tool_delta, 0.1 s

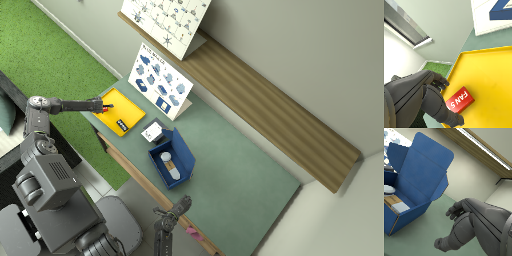R 114 1369 228, 13 93 35, 72 -34 61, 52, tips 12 7 105, 18 71 105, 3 71 105, -10 72 102, -23 74 92. L -385 1460 803, 0 100 0, 34 0 -94, 67, tips 13 0 105, 18 -79 105, 3 -79 106, -10 -79 102, -23 -80 90. Base. Camera 1505, 11 90 42, 99 -12 0

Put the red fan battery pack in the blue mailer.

R500500500i500500500m500500500r500500500l500500500 L500500502501500500499t500501500i500500500m500500500r500500500l500500500
